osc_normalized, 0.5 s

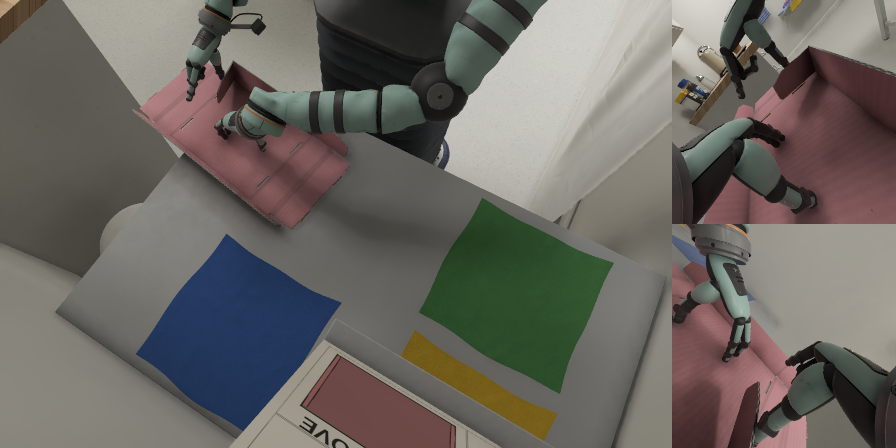R 356 -282 871, 31 -2 -95, 95 -7 31, 60, tips 12 -11 103, 13 88 104, 5 37 62. L 400 -164 814, 1 -2 -100, -7 100 -2, 75, tips 15 2 104, 18 -86 105, 4 -85 105. Base. Camera 718 282 1598, -30 -21 -93, -51 86 -3

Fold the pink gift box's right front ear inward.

[-0.093, 0.166, -0.034, 0.000, 0.000, 0.000, -0.46, 0.003, 0.009, 0.004, 0.000, 0.000, 0.000, 0.000, 0.000, 0.000, 0.000, 0.000, 0.000, 0.000, 0.000, 0.000, -0.84, 0.000, 0.000, 0.000, 0.000, 0.000, 0.000, 0.000, 0.000, 0.000, 0.000, 0.000, 0.000]
